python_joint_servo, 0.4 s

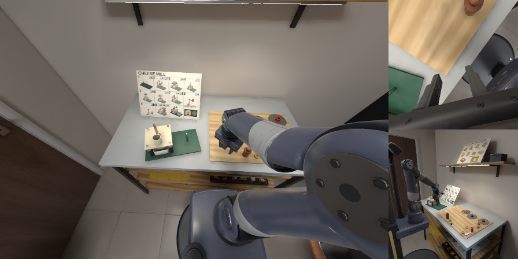R joints -7 3 121 -6 51 -127, 329 15 147, 10 -8 -99, -67 -75 -1, 44. Torso joints 521. Base. Camera 15 156 680, 62 2 -78, 3 -100 0
arm.servo_j([-0.127, 0.045, 2.119, -0.113, 0.887, -2.218])
arm.gripper.move(0.044)
torso.move(0.521)
base.move(0.000, 0.000, 0.000)

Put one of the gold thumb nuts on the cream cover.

arm.servo_j([0.319, 0.191, 2.019, -0.031, 0.893, -2.563])
